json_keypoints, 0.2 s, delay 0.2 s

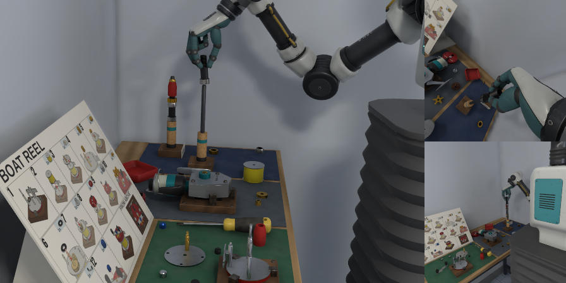R 520 -359 1099, 0 0 -100, 100 8 0, 9, tips 15 33 124, 24 56 125, 6 58 126, -10 43 56, -22 41 51. Base. Camera 556 1045 1334, -5 -95 -31, -100 3 4
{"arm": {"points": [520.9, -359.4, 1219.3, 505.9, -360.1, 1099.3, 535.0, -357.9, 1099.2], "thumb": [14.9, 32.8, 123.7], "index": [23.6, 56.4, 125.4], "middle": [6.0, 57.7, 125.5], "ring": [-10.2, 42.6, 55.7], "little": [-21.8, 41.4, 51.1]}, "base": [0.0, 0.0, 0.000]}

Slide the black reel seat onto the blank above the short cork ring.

{"arm": {"points": [516.8, -357.7, 1191.3, 506.5, -358.1, 1071.4, 526.5, -356.6, 1071.3], "thumb": [16.7, 48.3, 118.4], "index": [21.7, 47.7, 122.3], "middle": [5.4, 47.8, 120.5], "ring": [-10.6, 42.1, 56.1], "little": [-21.2, 41.0, 51.6]}}
